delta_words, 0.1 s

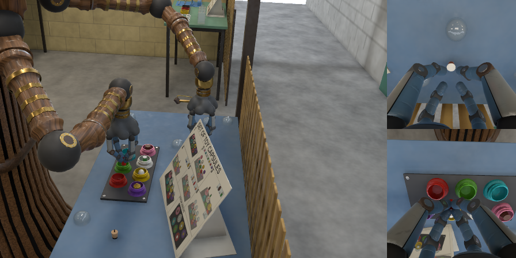R -229 852 1290, 0 100 0, 73 0 69, 6, tips 0 -13 179, 12 0 179, 0 12 179, -13 0 179. L 73 862 1529, 0 100 0, -69 0 72, 34, tips 0 27 179, 27 0 179, 0 -27 179, -28 0 179. Base. Camera 950, 2 49 87, 100 -5 0

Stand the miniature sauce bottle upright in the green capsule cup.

R left 9 down 17 away 41 tipaway 0 close 6t500505497i492500496m500494497r508500496 L right 0t500500500i500500499m501499500r500500500 B500500500
